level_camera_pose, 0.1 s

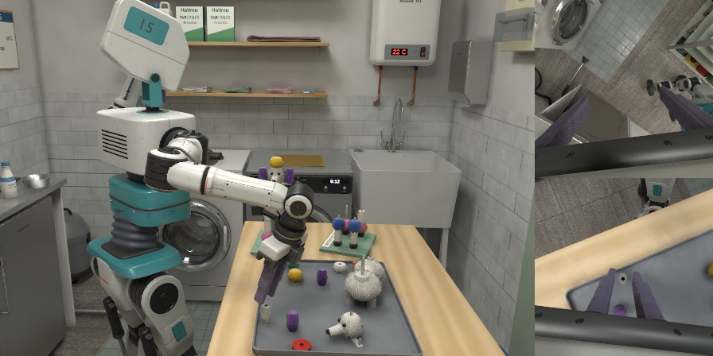R -2 544 998, -28 94 19, 56 0 83, 31. L -484 184 2041, 0 100 0, 68 0 -73, 128. Base. Camera 621, 0 25 97, 100 -1 0
R500636499472594519556500583031 L379546760500600500568500427128 B500500500

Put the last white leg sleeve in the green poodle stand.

R500638499472594519556500583031
